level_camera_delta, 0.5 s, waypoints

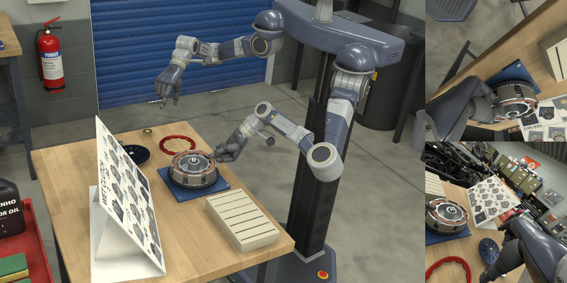R -114 764 1474, -12 95 -28, -37 -31 -88, 71, tips 15 -12 123, 15 103 125, 6 44 74, -10 40 66, -22 39 59. L 47 876 1312, -90 12 -41, -4 -98 -20, 0, tips 15 -40 124, 17 -52 125, 6 -45 63, -10 -43 56, -22 -42 51. Base. Camera 950, 3 53 85, 100 -5 0

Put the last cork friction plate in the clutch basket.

R514537522509497496483t500515502i499491501m500500501r500500500l500500500 L520497507500502499500t501503500i500498500m500500500r500501500l501501500 B500500500
